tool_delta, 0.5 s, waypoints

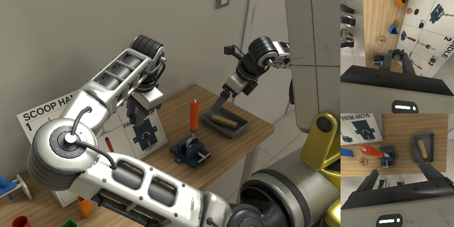R 174 537 774, -32 91 27, 63 -1 78, 110. L -89 483 615, -20 96 19, -67 -27 69, 26. Base. Camera 769, 0 61 79, 100 0 0

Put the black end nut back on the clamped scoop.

R473623469488498528500 L383496492516500493489
